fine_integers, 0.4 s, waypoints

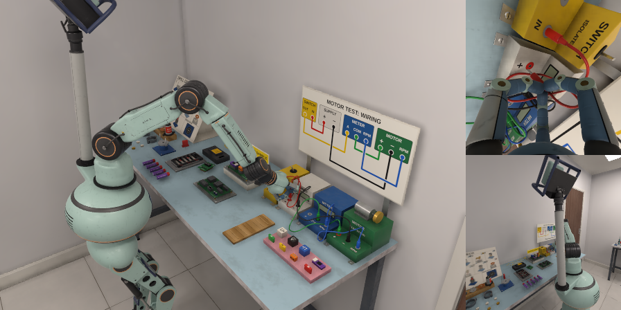R 554 -393 83, 73 1 -69, 69 0 73, 2, tips 0 -7 129, 9 3 132, -9 3 132. Base. Camera -390 -1388 998, 49 73 -48, 83 -56 -2
55376,-39338,8278,17443,17449,7578,174,0,-746,12919,902,327,13225,-896,331,13222,0,0,0

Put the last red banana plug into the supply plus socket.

55628,-38759,8264,17442,17456,7577,0,0,-675,12855,67,28,12641,-3,23,12596,3,3,0
